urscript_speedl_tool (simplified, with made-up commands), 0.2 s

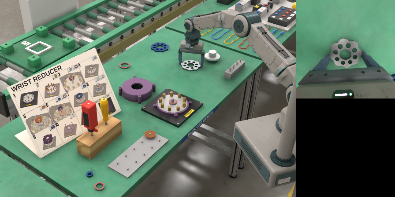R 215 1139 1855, 1 100 -1, -97 1 25, 100. Base. Camera 1152, 0 59 81, 100 0 0

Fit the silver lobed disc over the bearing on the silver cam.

speedl(in_tool([0.032, 0.002, -0.069, 0.00, 0.00, 0.00]), a=5)
rq_move(46)
set_base([0.000, 0.000, 0.00])
